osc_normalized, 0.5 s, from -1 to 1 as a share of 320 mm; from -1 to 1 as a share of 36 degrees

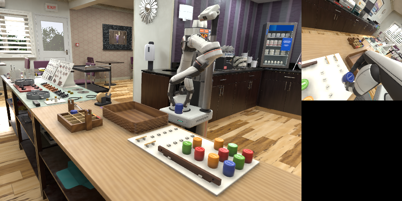R 505 329 978, 0 2 -100, 45 -89 -1, 21, tips 21 37 176, 22 95 178, 9 64 89, -14 61 79, -32 60 72. Base. Camera 1314 938 1248, -68 -69 -25, -72 70 3

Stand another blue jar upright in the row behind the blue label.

[0.149, -0.404, 0.002, -0.006, 0.003, -0.140, 0.92, 0.000, 0.000, 0.000, 0.000, 0.000, 0.000, 0.000, 0.000, 0.000, 0.000, 0.000, 0.000, 0.000, 0.000, 0.000, 0.000, 0.000, 0.000]
